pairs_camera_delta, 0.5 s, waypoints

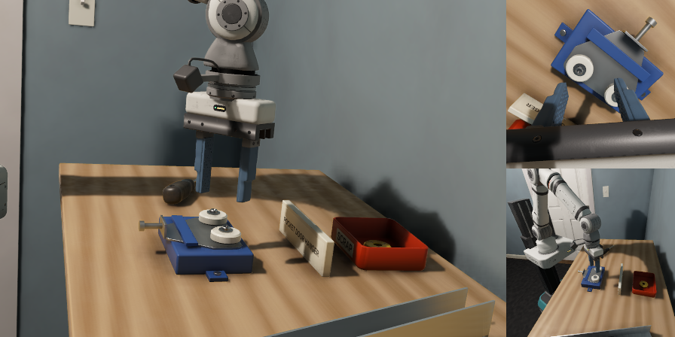R -39 26 911, -9 98 19, -85 -17 50, 54. Base. Camera 344, 10 -97 -24

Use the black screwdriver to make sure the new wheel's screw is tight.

position x=-22 y=-20 z=+42 rotation rx=-3.0 ry=-57.4 rz=-13.8 | base forward=+0 left=+0 turn_left=+0.0
